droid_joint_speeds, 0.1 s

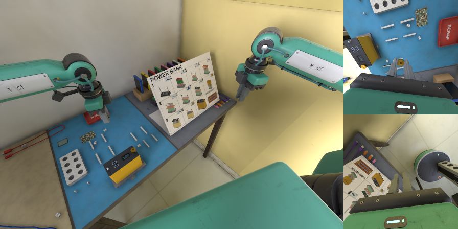R joints 105 83 -91 120 -81 102 -44, 437 -438 212, 0 0 -100, -99 14 0, 11. L joints 103 33 -99 105 -80 85 -20, 548 103 167, 0 0 -100, 100 -4 0, 18. Torso joints 590. Base. Camera 130 -28 559, 65 -23 -73, -33 -94 0

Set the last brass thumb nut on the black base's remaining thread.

[0.00, 0.00, 0.00, 0.00, 0.00, 0.00, 0.00, 0.90, 0.04, 0.07, -0.02, 0.22, 0.01, -0.03, 0.86, 1.00, 0.000, 0.000, 0.000, 0.00]
